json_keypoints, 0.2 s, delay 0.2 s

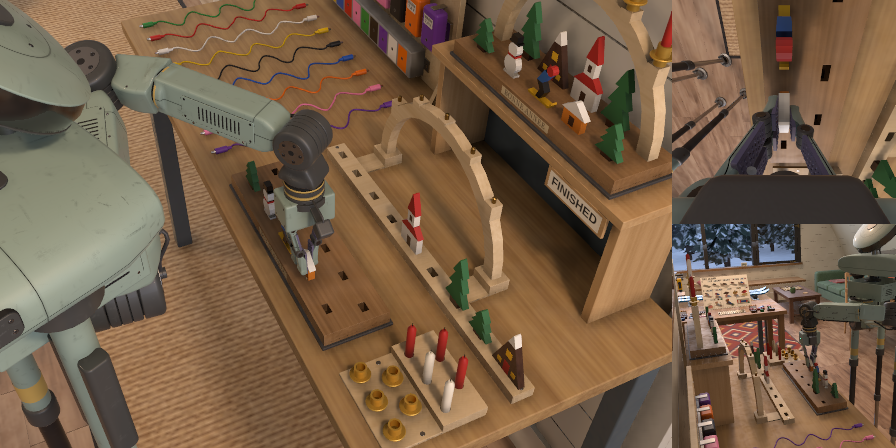R 538 -45 77, 0 0 -100, 93 -37 0, 11. Base. Camera -88 -684 1004, 54 49 -69, 68 -73 1
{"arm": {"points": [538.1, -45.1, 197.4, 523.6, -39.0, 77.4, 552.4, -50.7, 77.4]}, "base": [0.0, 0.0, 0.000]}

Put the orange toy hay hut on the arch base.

{"arm": {"points": [537.9, -45.3, 188.7, 528.7, -41.2, 68.7, 547.3, -48.7, 68.7]}}
